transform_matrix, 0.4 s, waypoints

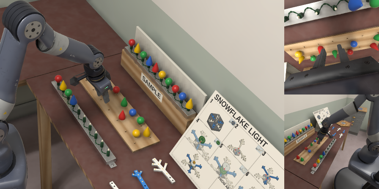R 495 177 902, 28 10 -96, -33 95 0, 36. Camera 72 -1093 2113, 31 68 -66, 94 -32 11
matrix: -0.904 -0.326 0.276 0.495 -0.310 0.946 0.098 0.177 -0.293 0.003 -0.956 0.902; gripper: 0.036

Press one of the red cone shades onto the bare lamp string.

matrix: -0.923 -0.258 0.286 0.567 -0.246 0.966 0.079 0.135 -0.297 0.003 -0.955 0.875
